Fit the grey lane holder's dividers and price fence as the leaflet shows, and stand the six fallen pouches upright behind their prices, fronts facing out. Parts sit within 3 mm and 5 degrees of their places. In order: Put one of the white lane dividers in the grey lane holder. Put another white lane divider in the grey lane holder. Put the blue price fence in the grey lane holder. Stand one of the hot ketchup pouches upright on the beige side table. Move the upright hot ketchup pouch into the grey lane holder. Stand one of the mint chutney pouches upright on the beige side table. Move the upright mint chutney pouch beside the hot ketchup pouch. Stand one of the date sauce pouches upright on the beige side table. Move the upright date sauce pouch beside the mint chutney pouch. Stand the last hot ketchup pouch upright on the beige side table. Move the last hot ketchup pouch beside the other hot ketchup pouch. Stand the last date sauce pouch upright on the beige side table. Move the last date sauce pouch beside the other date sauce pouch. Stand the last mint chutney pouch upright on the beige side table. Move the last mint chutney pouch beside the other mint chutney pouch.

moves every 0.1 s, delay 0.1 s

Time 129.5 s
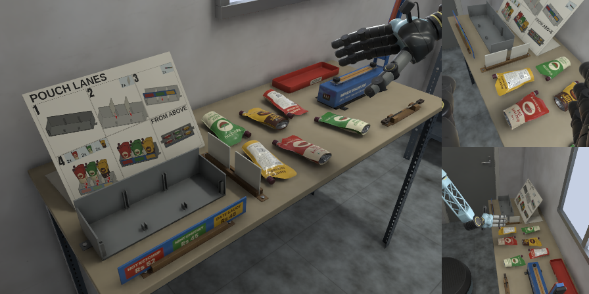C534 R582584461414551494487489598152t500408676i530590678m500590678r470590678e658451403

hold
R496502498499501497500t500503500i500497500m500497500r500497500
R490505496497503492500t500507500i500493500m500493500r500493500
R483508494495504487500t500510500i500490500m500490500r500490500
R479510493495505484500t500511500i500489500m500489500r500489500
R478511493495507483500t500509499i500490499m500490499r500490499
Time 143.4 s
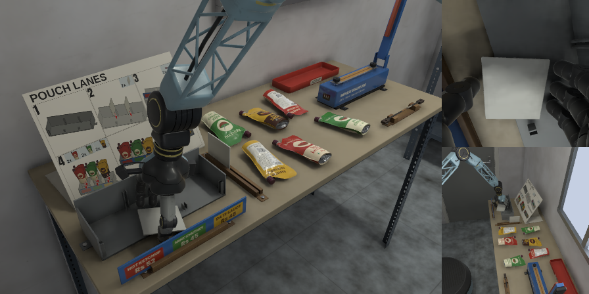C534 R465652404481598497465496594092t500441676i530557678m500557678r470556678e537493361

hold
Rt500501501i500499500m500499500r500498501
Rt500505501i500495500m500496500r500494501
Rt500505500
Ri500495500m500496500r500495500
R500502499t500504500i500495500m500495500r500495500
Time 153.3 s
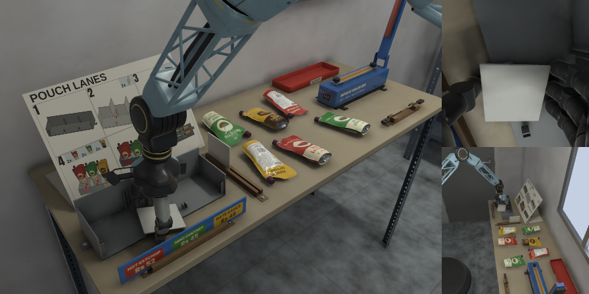C534 R463653404488599502461494592082t500447676i530551678m500552678r470556678e533498355

Ri500497500m500497500r500495501
Ri500496500
Ri500495500m500495500
hold
R501501500r500495500
R501498500
R501496500
R500494500
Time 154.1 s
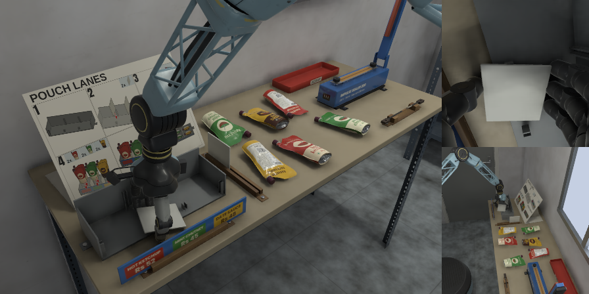C534 R463652404488599501461495592081t500447676i530551678m500551678r470552678e534498355

R500493500500500500500
R500492500
R500492500
R500493500
R500493500
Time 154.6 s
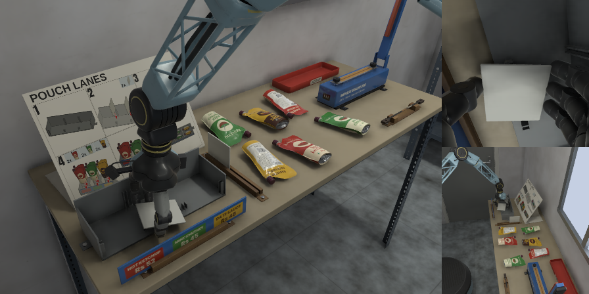C534 R463648404488599501461495592081t500447676i530551678m500551678r470552678e535495354

R500494500501500500500
R500495500
hold
hold
hold
R502491499
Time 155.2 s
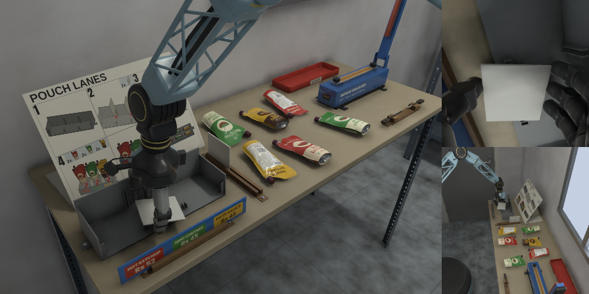C534 R463646404488599502461494592081t500447676i530551678m500551678r470552678e536494353

R504481498
R505474498
R507473499
R511475501e512481494
R518478503500499500500e514481496
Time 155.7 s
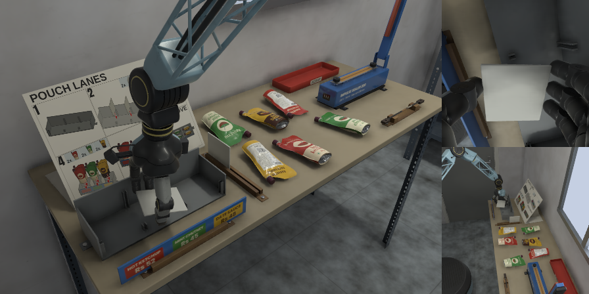C534 R466636404488599502461493592081t500447676i530551678m500551678r470552678e541485350

R529484508500498499500
R538491514501498499500
R543495517501498499500
R544497517501498499500
R543498516501497499500
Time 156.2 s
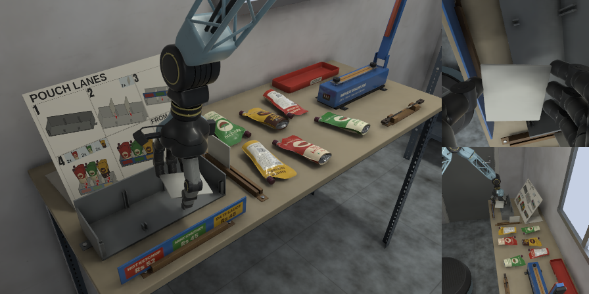C534 R483629410488599503458492590081t500447676i530551678m500551678r470552678e551474355

R544498516
R544498517500498498500
R544498517501497498500
R543499517501497499500
R543499518501498499500
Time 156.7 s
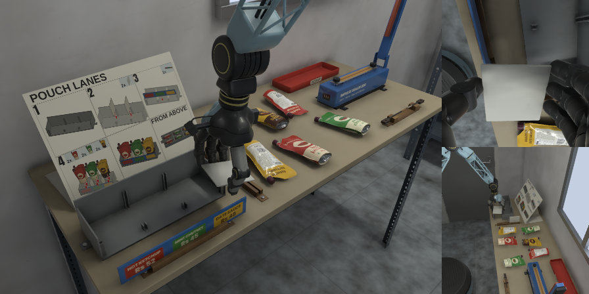C534 R507628418489599504453491588081t500447676i530551678m500551678r470552678e562466364

R543499520501498499500e516490516
R542500521501498499500e516492517
R541501522501498499500e517493519
R541501523501498498500
R540501524500497498500
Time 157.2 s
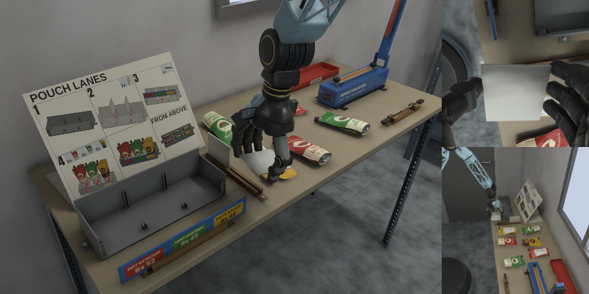C534 R529628429490599505449490586081t500447676i530551678m500551678r470552678e571461374

R539501525501497499500
R540502526501498499500
R540502525501498499500
R539502526501498499500
R539502526501498499500
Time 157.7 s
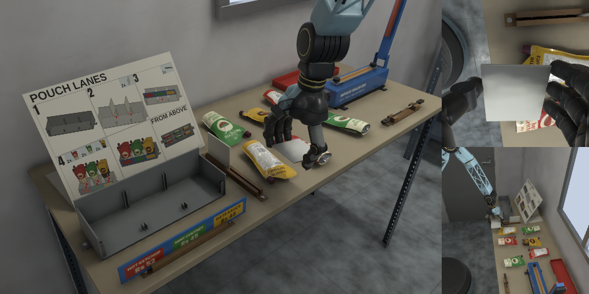C534 R550629443491599506445490583081t500447676i530551678m500551678r470552678e582459387

R539502526501498499500
R539502526501497499500
R539502526501497499500
R539502526501498499500
R539502526501498499500e520501520
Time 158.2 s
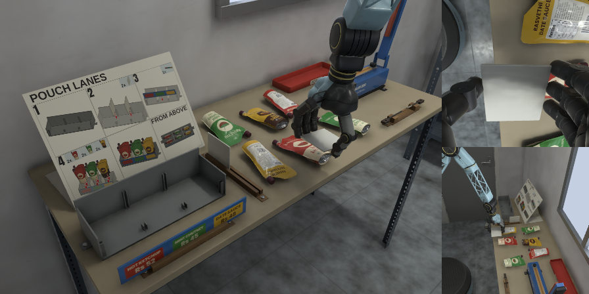C534 R571630457492599507441490580081t500447676i530551678m500551678r470552678e594459399

R539502525501498499500e520502520
R536506524501498499500e520505521
R533510522501498500500e518508522
R527514518501499500500e515510523
R521517515e513512523
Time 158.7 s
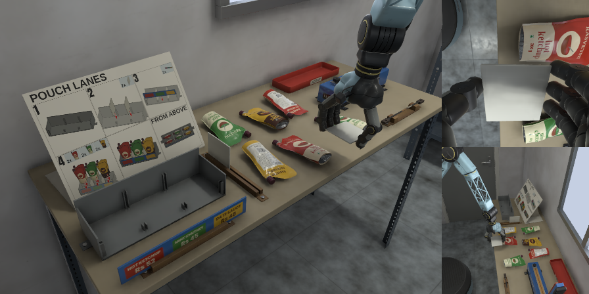C534 R590634469493599508438489578081t500447676i530551678m500551678r470552678e604463411

R517521512
R515523511
R513521509
R511518508
R506510505
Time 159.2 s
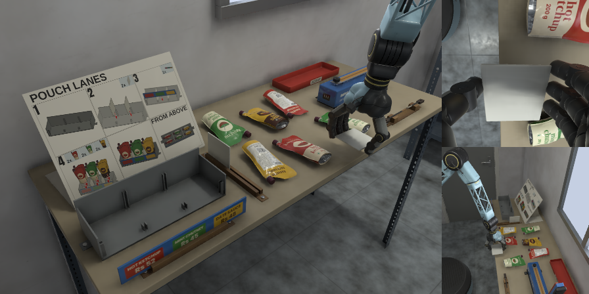C534 R598645475493599509438489578081t500447676i530551678m500551678r470552678e609470423

hold
R500499499
hold
R500501500
R501505498
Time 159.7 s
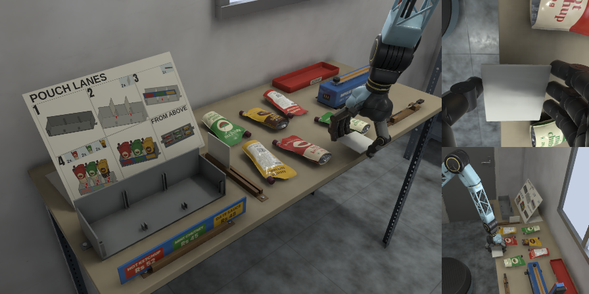C534 R599647476493599509438488578081t500447676i530551678m500551678r470552678e610471424

R502510496501499500500
R502513496
R502513497501500501500
R501511498501500501500
R502509499
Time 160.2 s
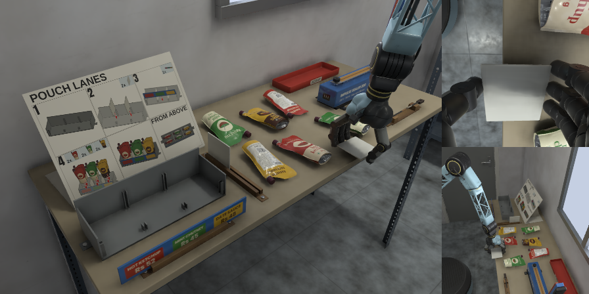C534 R600653474492599510438487577081t500447676i530551678m500551678r470552678e614475429

R500507499
R500506500
hold
R500501500
hold
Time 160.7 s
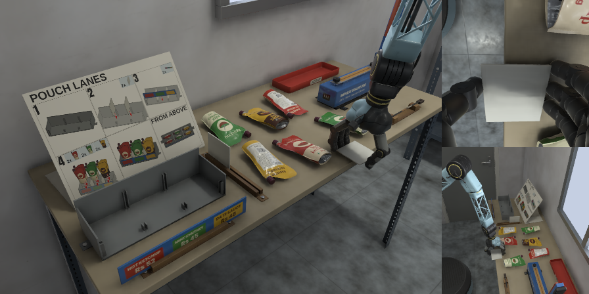C534 R600655474492599511438486577081t500447676i530551678m500551678r470552678e615476431

hold
Rt500504500i500497500m500497500r500499500
Rt500501500i500499500m500499500r500499500
Rt500499500i500501500m500501500r500501500
hold
Rt500499500i500501500m500501500r500502500
Rt500499500i500502500m500502500r500502500
Rt500497500i500504500m500504500r500504500
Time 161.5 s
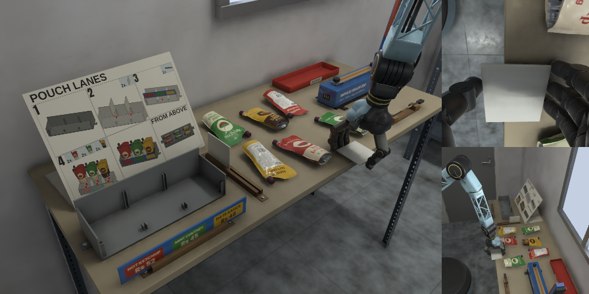C534 R600655474492599511438486577084t500445676i530552678m500552678r470553678e615476431

Rt500492500i500508500m500508500r500507500
Rt500491500i500509500m500509500r500508500
Rt500493500i500506500m500506500r500505500
hold
hold
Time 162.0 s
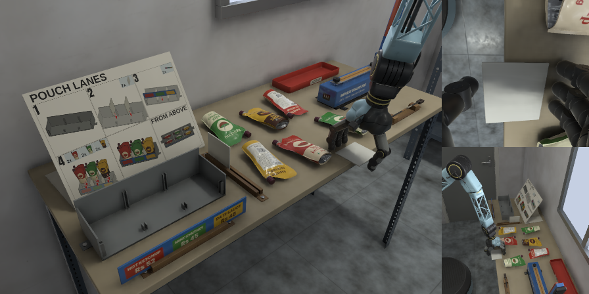C534 R600656474492599510438487577101t500437676i530561678m500561678r470561678e615477431

hold
hold
R501490499
R501480498
R502472498501501499500
R504472499503502499500t500504500i500499500m500499500r500498500
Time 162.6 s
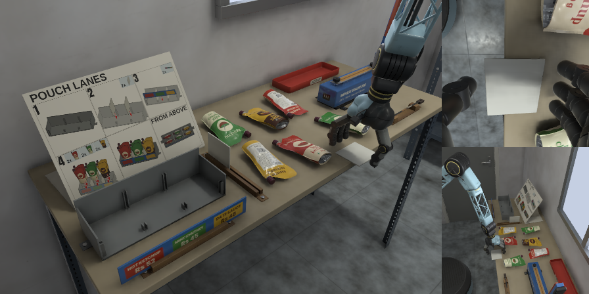C534 R601648474492599511438486577102t500436676i530561678m500561678r470561678e614471425

R507478503510505497500t500507500i500495500m500496500r500495500
R513486507517508495500t500510500i500492500m500492500r500491500
R514492509522508494500t500510500i500489500m500489500r500489500
R516494509524506493500i500489500m500489500r500489500
R518496508524503493500t500505500i500488500m500489500r500488500
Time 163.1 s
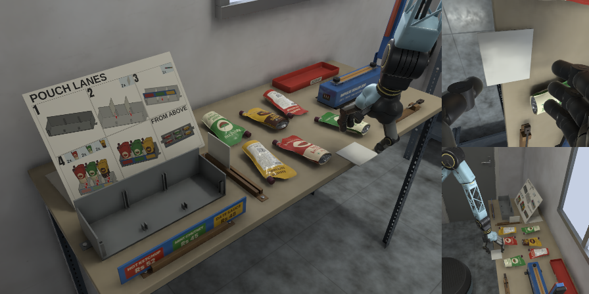C534 R607641478502591541445467577081t500447676i530551678m500551678r470550678e613465419

R517498506523500495500t500505500i500488500m500489500r500488500
R519500504522496498500t500507500i500488500m500488500r500488500
R521502501521493501500t500510500i500488500m500488500r500488500
R518504498518491506500t500511500i500488500m500488500r500488500
R514506495513490511500t500512500i500488500m500488500r500488500
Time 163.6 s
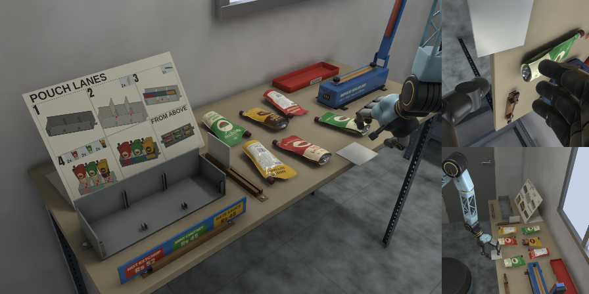C534 R617640480498570571440442556055t500457676i530534678m500535679r470533678e622475431

R513507494510489514500t500512500i500494500m500489500r500495500
R513508492507490517500t500513500i500494500m500494500r500495500
R511509491505490519500t500502499i500498499m500498499r500498499
R510509490504490520500t500507498i500493499m500495499r500493499
R509510490503490521500t500503500i500498500m500498500r500498500
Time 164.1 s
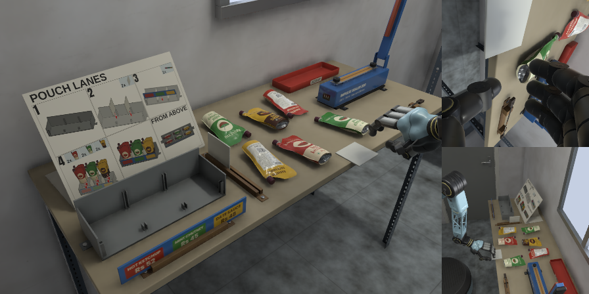C534 R621643476467556576453421539033t500468676i530525678m500525678r470524678e651490444

R509511489502489522500t500504500m500499500
R508511489502488522500t500503501
R507511488503486522500t500504498i500498499m500498499r500498499
R506512488504484521500t500501500i500501500m500501500r500501500
R506512488505483519500t500501500i500501500r500501500
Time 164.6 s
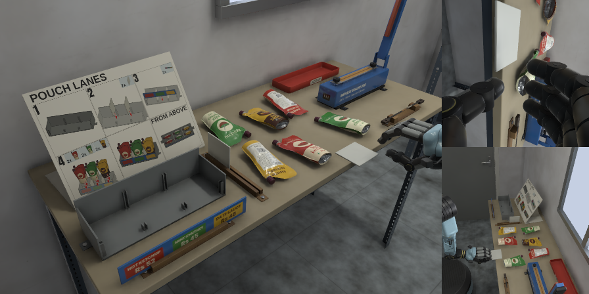C534 R624648471434534567479406527025t500474675i530522678m500523678r470522677e680511450

R506512488505481517500m500501501
R505512488506479515500
R504511490507477512500
R503510491508476508500
R502509491508476506500
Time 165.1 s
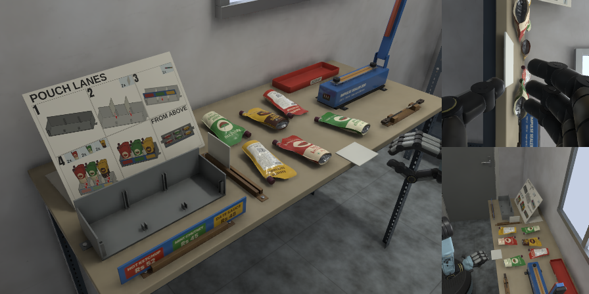C534 R626653464408510539494401511026t500474676i530524678m500524678r470523678e690530452

R501509493507477505500
R499511498506481504500
R495511502505486503500
R492510506503492502500
R492508508
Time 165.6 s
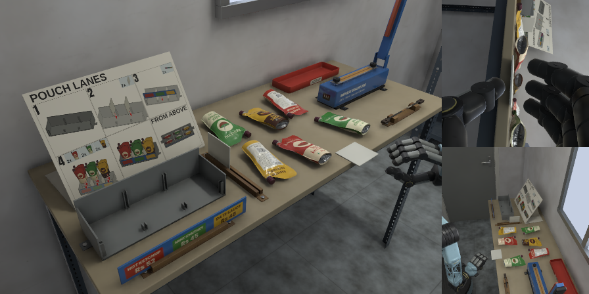C534 R625657463401501512499400501026t500474676i530524678m500524678r470524678e686539456

hold
R499501502
hold
R500500500
Re503500499
hold
